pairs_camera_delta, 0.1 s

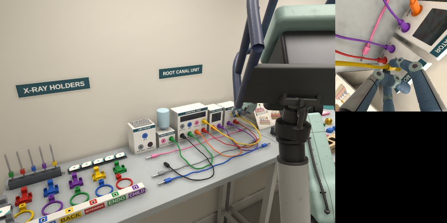R 382 19 1223, -30 54 78, -41 -82 40, 21, tips 0 29 102, 11 -3 142, -14 -5 143. Base. Camera 553, -2 -93 -36

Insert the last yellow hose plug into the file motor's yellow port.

position x=-4 y=-2 z=+9 rotation rx=+0.1 ry=+0.0 rz=+0.0 grip=-15 thumb thumb_x=+0 thumb_y=+0 thumb_z=+0 index index_x=-20 index_y=+2 index_z=-9 middle middle_x=+22 middle_y=+2 middle_z=-10 | base forward=+0 left=+0 turn_left=+0.0
